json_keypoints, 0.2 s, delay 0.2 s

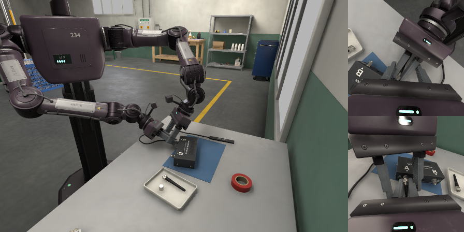R 518 303 29, 65 60 -47, 75 -60 28, 14. L 498 289 44, -11 -52 -85, -96 26 -4, 53. Camera 1069 -7 457, -78 44 -44, 49 87 1
{"right": {"points": [439.7, 231.8, 85.2, 505.4, 313.5, 24.4, 530.6, 293.3, 33.8]}, "left": {"points": [510.6, 351.6, 145.6, 462.6, 298.7, 42.5, 533.2, 279.3, 45.6]}}

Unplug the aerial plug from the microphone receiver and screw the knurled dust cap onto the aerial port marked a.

{"right": {"points": [437.2, 237.4, 82.3, 514.0, 310.7, 25.6, 528.2, 297.8, 31.8]}, "left": {"points": [510.2, 349.9, 146.1, 449.5, 297.1, 44.4, 545.5, 276.2, 45.5]}}
